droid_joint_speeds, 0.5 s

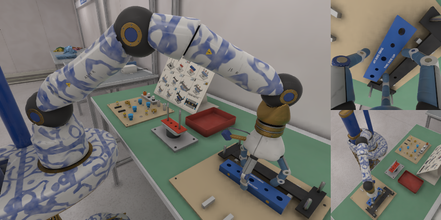R joints 44 49 3 69 -2 63 -45, 484 -395 892, -1 0 -100, 100 6 -1, 81, tips 0 -49 147, 42 24 146, -42 24 147. Torso joints 505. Base. Camera 92 -544 1269, 49 75 -44, 83 -56 -1

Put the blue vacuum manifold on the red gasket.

[-0.02, 0.05, 0.00, -0.02, 0.00, -0.03, 0.02, 0.42, 0.000, 0.000, 0.000, 0.000, 0.000, 0.000, 0.000, 0.000, 0.000, 0.000, 0.000, 0.000, 0.000]
